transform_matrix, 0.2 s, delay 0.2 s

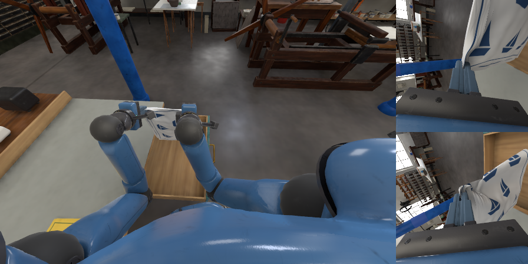R 495 -54 1134, 85 -10 -52, -51 13 -85, 2. L 541 138 1136, 83 -21 -52, -51 13 -85, 3. Base. Head -11 55. Camera 101 -14 1542, 56 -11 -82, -20 -98 0
right matrix: -0.152 -0.511 0.846 0.495 -0.987 0.127 -0.100 -0.054 -0.056 -0.850 -0.524 1.134; gripper: 0.002
left matrix: -0.247 -0.508 0.825 0.541 -0.969 0.126 -0.212 0.138 0.004 -0.852 -0.523 1.136; gripper: 0.003
base: 0.000 0.000 0.000
head: -0.197 0.962

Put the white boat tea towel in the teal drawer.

right matrix: -0.153 -0.515 0.844 0.491 -0.987 0.128 -0.100 -0.053 -0.057 -0.848 -0.528 1.128
left matrix: -0.247 -0.512 0.823 0.538 -0.969 0.127 -0.212 0.138 0.004 -0.850 -0.527 1.130; gripper: 0.000
